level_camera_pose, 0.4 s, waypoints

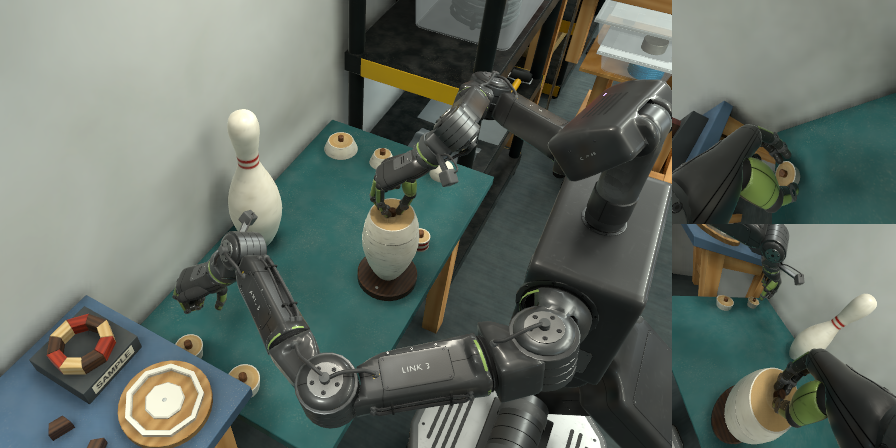R 106 903 865, 1 100 0, -100 1 4, 7, tips 15 35 124, 24 57 125, 7 58 125, -10 43 56, -22 42 51. L -269 1007 712, 0 100 0, 99 0 -14, 34, tips 15 -22 124, 24 -71 125, 6 -71 125, -10 -40 66, -21 -39 59. Base. Camera 1128, -1 74 68, 100 1 0
R526726466501600500400501504007t500500500i500500500m500500500r500500500l500500500 L433752428500600500599500486034t500500500i500500500m500500500r500500500l500500500 B500500500

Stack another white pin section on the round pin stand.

R527726466501600500400501504000t501513496i498492497m500495498 Lr500500499
